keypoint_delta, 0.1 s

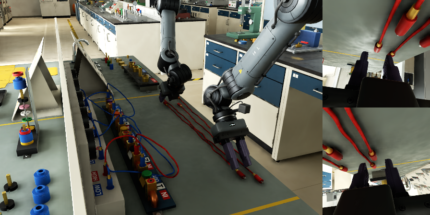R 18 463 1218, -26 70 66, -93 0 -37, 32. L 221 462 697, 24 71 -67, 94 0 34, 30. Base. Camera 493, 0 39 92, 100 0 0

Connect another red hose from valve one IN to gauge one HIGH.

R501508500489500495510500502 L499507501493500497509500502 B500500500
